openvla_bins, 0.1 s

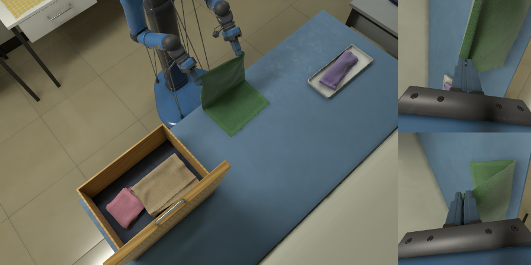R -4 -239 1601, 55 74 38, -39 -17 90, 7. L 194 -390 1658, 40 86 32, -39 -16 91, 3. Base. Camera 2425, -7 -43 -90

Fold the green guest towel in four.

125 127 135 131 126 129 18 125 126 135 130 125 129 0 128 128 128
